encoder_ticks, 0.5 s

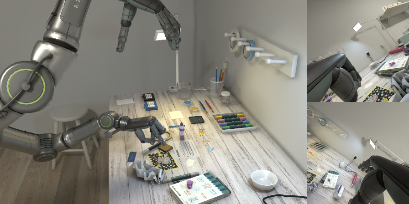R joints 120 4 37 12 -115 29, 707 71 571, 0 0 -100, 100 0 0, 114, tips 18 -13 147, 25 124 148, 5 125 149, -15 125 145, -33 123 122. L joints 23 40 96 64 -37 -14, 773 377 85, 63 -32 -71, -67 24 -70, 0, tips 26 -54 96, 20 -62 150, 7 -52 90, -12 -48 79, -27 -46 72. Torso joints 545. Camera 632 -744 771, 9 91 -41, 99 -12 -5
3411,2094,2466,2190,743,2380,114,18,-13,147,25,124,148,5,125,149,-15,125,145,-33,123,122,2315,2508,3145,2773,1630,1888,0,26,-54,96,20,-62,150,7,-52,90,-12,-48,79,-27,-46,72,545

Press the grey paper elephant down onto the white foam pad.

3411,2094,2466,2190,743,2380,114,18,-13,147,25,124,148,5,125,149,-15,125,145,-33,123,122,2304,2469,3136,2657,1567,1904,0,25,-53,96,21,-57,149,7,-51,89,-12,-48,79,-26,-46,72,545
